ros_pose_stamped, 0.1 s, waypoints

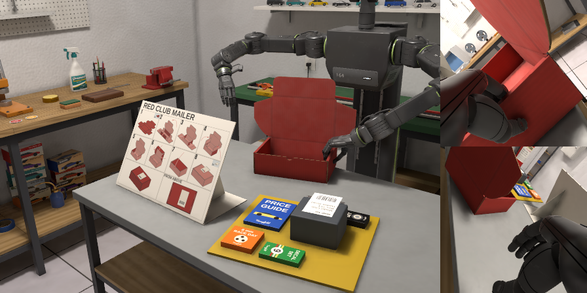R 464 -365 162, 3 16 -99, 67 73 14, 40, tips 13 13 104, 17 66 105, 3 65 105, -10 67 102, -23 68 92. L 522 130 51, 6 -28 -96, -19 94 -29, 5, tips 14 -32 104, 17 -50 105, 3 -49 104, -11 -48 102, -24 -50 91. Base. Camera 1793 797 645, -68 -64 -36, -67 74 -4
right_pose: {position: {x: 0.4644, y: -0.3651, z: 0.1616}, orientation: {x: -0.361, y: -0.929, z: -0.079, w: 0.015}}
right_gripper: {position: 0.0401}
right_thumb: {thumb_x: 0.0128, thumb_y: 0.0126, thumb_z: 0.1043}
right_index: {index_x: 0.0175, index_y: 0.0656, index_z: 0.1052}
right_middle: {middle_x: 0.0032, middle_y: 0.0652, middle_z: 0.1048}
right_ring: {ring_x: -0.0100, ring_y: 0.0666, ring_z: 0.1022}
right_little: {little_x: -0.0228, little_y: 0.0680, little_z: 0.0919}
left_pose: {position: {x: 0.5220, y: 0.1297, z: 0.0511}, orientation: {x: -0.099, y: 0.984, z: -0.144, w: 0.017}}
left_gripper: {position: 0.0048}
left_thumb: {thumb_x: 0.0135, thumb_y: -0.0322, thumb_z: 0.1039}
left_index: {index_x: 0.0172, index_y: -0.0500, index_z: 0.1051}
left_middle: {middle_x: 0.0032, middle_y: -0.0493, middle_z: 0.1045}
left_ring: {ring_x: -0.0109, ring_y: -0.0482, ring_z: 0.1023}
left_little: {little_x: -0.0236, little_y: -0.0505, little_z: 0.0914}
base: {forward: 0.0000, left: 0.0000, turn_left: 0.000}

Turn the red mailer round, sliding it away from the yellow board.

right_pose: {position: {x: 0.4644, y: -0.3652, z: 0.1615}, orientation: {x: -0.357, y: -0.930, z: -0.082, w: 0.014}}
right_gripper: {position: 0.0394}
right_thumb: {thumb_x: 0.0129, thumb_y: 0.0127, thumb_z: 0.1044}
right_index: {index_x: 0.0174, index_y: 0.0651, index_z: 0.1052}
right_middle: {middle_x: 0.0033, middle_y: 0.0652, middle_z: 0.1047}
right_ring: {ring_x: -0.0100, ring_y: 0.0674, ring_z: 0.1022}
right_little: {little_x: -0.0228, little_y: 0.0682, little_z: 0.0919}
left_pose: {position: {x: 0.5048, y: 0.0977, z: 0.0512}, orientation: {x: -0.244, y: 0.959, z: -0.142, w: 0.036}}
left_gripper: {position: 0.0000}
left_thumb: {thumb_x: 0.0154, thumb_y: -0.0558, thumb_z: 0.0931}
left_index: {index_x: 0.0172, index_y: -0.0360, index_z: 0.0991}
left_middle: {middle_x: 0.0042, middle_y: -0.0433, middle_z: 0.1025}
left_ring: {ring_x: -0.0098, ring_y: -0.0448, ring_z: 0.1011}
left_little: {little_x: -0.0235, little_y: -0.0496, little_z: 0.0912}
base: {forward: -0.0001, left: -0.0002, turn_left: -0.001}
